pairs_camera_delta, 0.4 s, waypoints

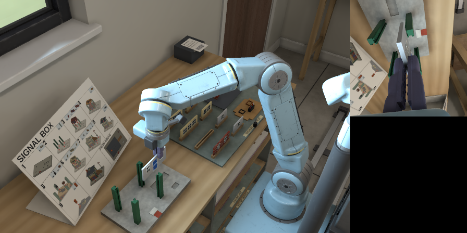R -49 111 1103, 1 73 68, 81 39 -43, 4. Base. Camera 1062, 0 -73 -68

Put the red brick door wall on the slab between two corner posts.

position x=-23 y=+48 z=-7 rotation rx=+0.0 ry=-0.4 rz=-0.3 grip=-4
